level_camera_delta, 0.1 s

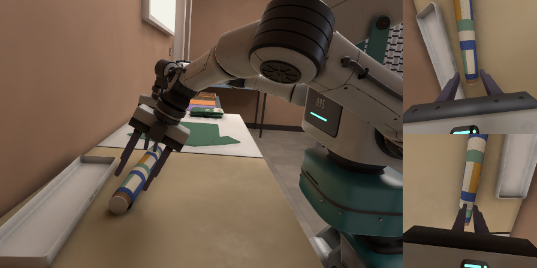R -151 292 893, -18 98 1, -98 -18 3, 20. L -145 281 613, -44 90 1, 90 44 -3, 62. Base. Camera 353, 2 26 97, 100 -6 0

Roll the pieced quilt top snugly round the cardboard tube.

R500504500500500499501 L500500500500500499500
